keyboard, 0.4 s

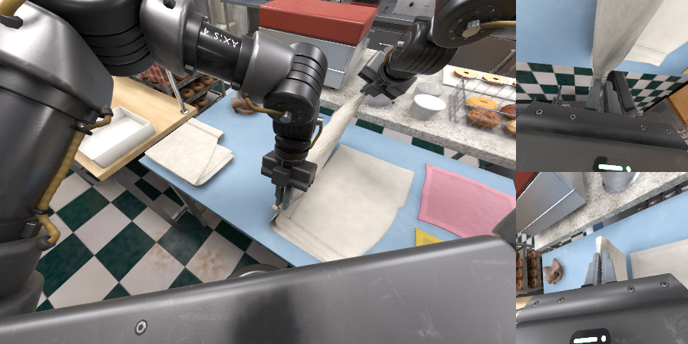R 326 275 501, 13 73 68, 79 33 -51, 4. L 61 393 188, -5 92 -38, 82 -18 -54, 8. Base. Head -9 54. Camera 1377, 0 81 58, 100 0 0

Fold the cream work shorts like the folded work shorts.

R> a2 w1 x4 L> a1 x4
